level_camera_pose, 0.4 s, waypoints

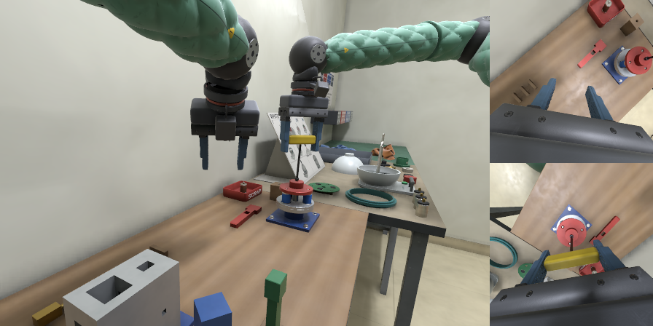R 140 91 624, -1 100 -1, -92 -1 -40, 79. L -38 106 483, -5 91 42, 99 0 12, 56. Camera 283, 1 22 98, 100 -4 0
R535523406499600499408499460079 L490527371495591542599500512056

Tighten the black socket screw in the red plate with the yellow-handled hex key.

R535523406499600500412500548069
